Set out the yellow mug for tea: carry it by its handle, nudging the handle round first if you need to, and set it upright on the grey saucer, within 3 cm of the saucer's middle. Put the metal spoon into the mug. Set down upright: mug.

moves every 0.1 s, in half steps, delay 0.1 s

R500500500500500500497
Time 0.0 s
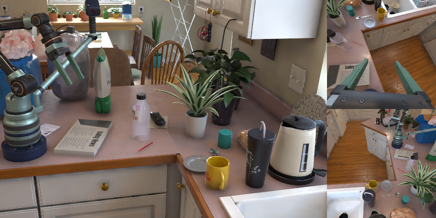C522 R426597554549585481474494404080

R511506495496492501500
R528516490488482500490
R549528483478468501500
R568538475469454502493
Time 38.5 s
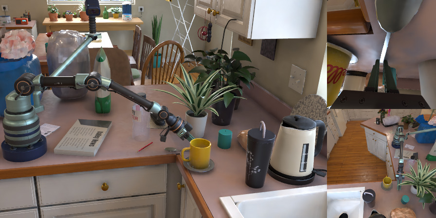C522 R548681588571571503496500600010

R498504498
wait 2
R488502498499500508500
R476500501498498516500
R467500501499498522500
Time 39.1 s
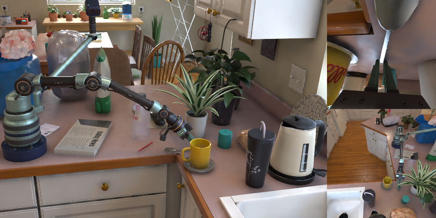C522 R546682588568573503496500600010

R465500501498500526500
R466500499498500528500
R466500499498500526500
R469500502499500524500
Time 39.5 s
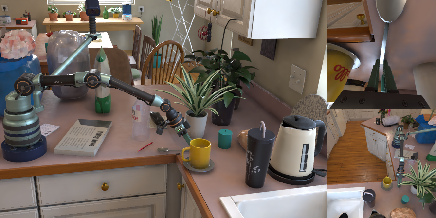C522 R539682588553585503495500600010

R474498500499500522500
R484500500
R494500499499500504500
hold
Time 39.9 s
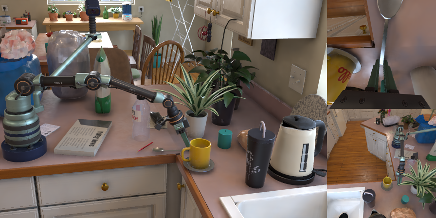C522 R534682588542591502495500600010

hold
R500500500500500500495
hold
hold
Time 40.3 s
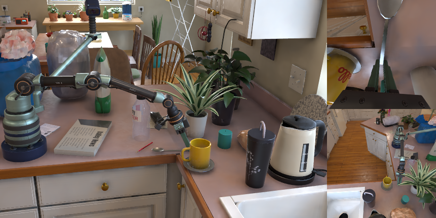C522 R534682588542591502495500600010

R500496500
R498480498500502498500
R497462493501502494500
R493452491501502494500
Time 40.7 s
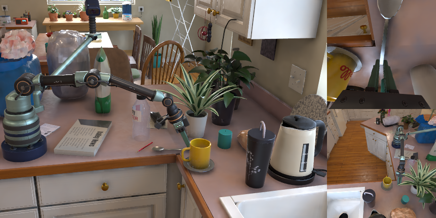C522 R534679588544590502495500600010

R493454491501500494500
R497472493
R498492498500500500500
hold
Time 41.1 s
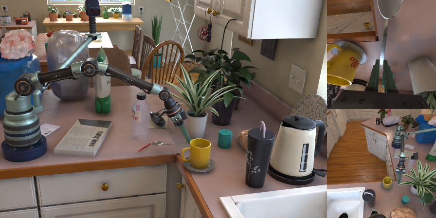C522 R533672586547588502496500600010

R500500500500500500500
R500496498500500498500
R499480492501502492500
R496460483500502484500
R493432475500504474500
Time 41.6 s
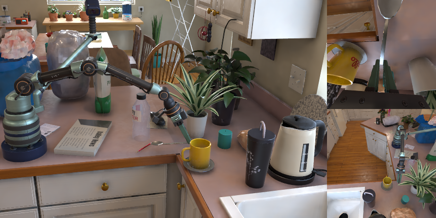C522 R533669585550586502497500600010

R493412467501506466500
R491402462499506462500
R492402458500506460500
R500400456500508458500
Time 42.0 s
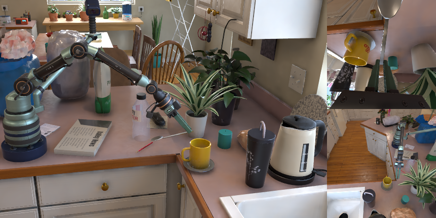C522 R532650578571571500500500600010

R508402455498508455500
R521406452497508451500
R531414454497508449500
R545426454495506447500
